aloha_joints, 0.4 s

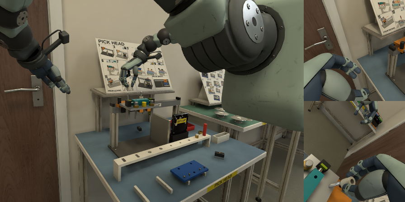R joints 119 -4 47 63 9 -43 -67, 550 116 311, -1 -1 -100, 11 99 -1, 10, tips 12 29 104, 20 51 105, 5 51 105, -9 36 47. L joints 164 48 -26 103 -20 -29 -24, 477 376 312, -1 -57 -82, -100 0 1, 30, tips 12 -18 104, 20 -61 105, 6 -61 105, -9 -34 55. Torso joints 780. Base. Camera -100 472 401, 79 -58 -21, -58 -81 5
[2.865, 0.838, -0.458, 1.800, -0.343, -0.499, -0.423, 0.38, 0.012, -0.018, 0.104, 0.020, -0.061, 0.105, 0.006, -0.061, 0.105, -0.009, -0.034, 0.055, 2.073, -0.078, 0.818, 1.099, 0.153, -0.752, -1.178, 0.12, 0.012, 0.029, 0.104, 0.020, 0.051, 0.105, 0.005, 0.051, 0.105, -0.009, 0.036, 0.047, 0.780, 0.000, 0.000, 0.000]

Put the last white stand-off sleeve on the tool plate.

[2.866, 0.838, -0.459, 1.801, -0.343, -0.499, -0.424, 0.38, 0.012, -0.018, 0.104, 0.020, -0.061, 0.105, 0.006, -0.061, 0.105, -0.009, -0.034, 0.055, 2.017, -0.128, 0.789, 0.973, 0.098, -0.868, -1.254, 0.00, 0.013, 0.037, 0.102, 0.019, 0.046, 0.104, 0.005, 0.046, 0.103, -0.009, 0.036, 0.047, 0.780, 0.000, 0.000, 0.000]
